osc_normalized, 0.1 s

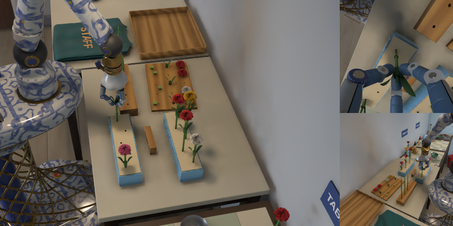R 270 -207 164, 1 0 -100, 94 -34 1, 9, tips 0 -13 146, 11 6 146, -10 6 146. Base. Camera -184 -1195 1225, 40 57 -72, 84 -54 4

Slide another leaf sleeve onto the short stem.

[-0.002, 0.002, -0.015, -0.004, -0.006, 0.000, 1.00, 0.000, 0.000, 0.000, 0.000, 0.000, 0.000, 0.000, 0.000, 0.000, 0.000, 0.000, 0.000]
